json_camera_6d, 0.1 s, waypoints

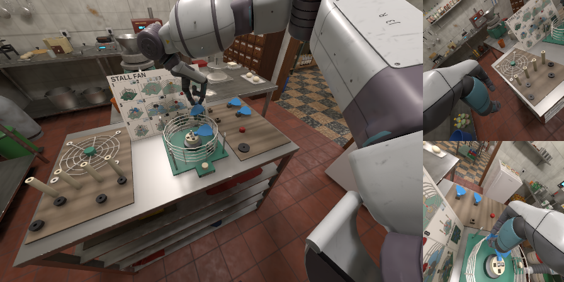R -67 -175 624, 0 72 69, 100 -6 6, 2, tips 22 43 153, 24 74 155, 9 56 78. L -620 103 197, 0 70 71, 19 70 -69, 18, tips 21 -31 153, 23 -84 155, 9 -54 93. Base. Head -33 45. Camera 495, 0 -71 -70
{"right": {"position": [-0.067, -0.175, 0.624], "rotation": [-0.084, -0.687, 0.722, 0.996, -0.060, 0.058], "gripper": 0.002, "thumb": [0.022, 0.043, 0.153], "index": [0.024, 0.074, 0.155], "middle": [0.009, 0.056, 0.078]}, "left": {"position": [-0.620, 0.103, 0.197], "rotation": [0.982, -0.135, 0.129, 0.187, 0.699, -0.691], "gripper": 0.018, "thumb": [0.021, -0.031, 0.153], "index": [0.023, -0.084, 0.155], "middle": [0.009, -0.054, 0.093]}, "base": [0.000, 0.000, 0.000], "head": [-0.576, 0.780]}

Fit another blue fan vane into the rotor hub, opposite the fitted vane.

{"right": {"position": [-0.083, -0.144, 0.592], "rotation": [0.227, -0.660, 0.717, 0.974, 0.160, -0.161], "gripper": 0.000, "thumb": [0.024, 0.055, 0.150], "index": [0.026, 0.062, 0.151], "middle": [0.009, 0.056, 0.078]}, "left": {"position": [-0.620, 0.103, 0.197], "rotation": [0.981, -0.137, 0.137, 0.194, 0.697, -0.690], "gripper": 0.018, "thumb": [0.022, -0.031, 0.153], "index": [0.023, -0.085, 0.155], "middle": [0.009, -0.054, 0.093]}, "base": [0.000, 0.000, 0.000], "head": [-0.572, 0.781]}
